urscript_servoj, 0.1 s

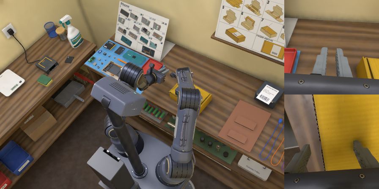R joints -38 47 -9 85 -13 58 -45, 471 29 82, 2 0 -100, 100 -9 2, 78. L joints -42 41 -59 127 -24 -46 26, 553 219 125, 91 -8 -41, -8 -100 1, 15. Torso joints 447. Base. Camera -317 -519 1511, 38 44 -81, 60 -79 -15
servoj([-0.6561, 0.8204, -0.1487, 1.4918, -0.2354, 1.0177, -0.7919]) # right
rq_move(74) # right
servoj([-0.7407, 0.7151, -1.0307, 2.2180, -0.4196, -0.8040, 0.4586]) # left
rq_move(220) # left
set_torso([0.447])
set_base([0.000, 0.000, 0.0000])

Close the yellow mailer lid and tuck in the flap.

servoj([-0.6462, 0.8389, -0.1458, 1.4969, -0.2312, 1.0043, -0.7941]) # right
rq_move(75) # right
set_base([0.000, 0.000, 0.0001])
